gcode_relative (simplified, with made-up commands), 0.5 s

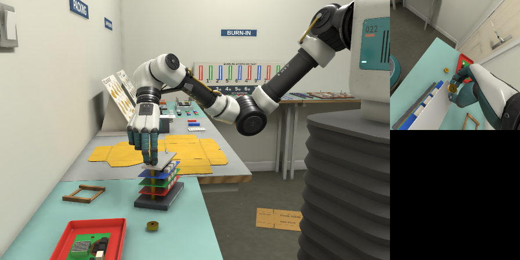R 501 -281 931, -1 0 -100, 46 89 -1, 19, tips 14 29 124, 24 64 125, 6 63 125, -10 40 60, -21 39 55. Base. Camera 757 500 1190, -42 -88 -22, -90 43 0

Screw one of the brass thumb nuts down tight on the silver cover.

G91 G1 X-0.6 Y-0.2 Z1.2 A-0.1 B-0.2 C-54.9 S4.2
M100 (thumb) 0.8 4.7 -1.1
M100 (index) -0.1 -2.2 -0.9
M100 (middle) 0.2 -1.9 -0.9
M100 (ring) 0.2 1.0 -1.9
M100 (little) -1.1 1.0 -2.8
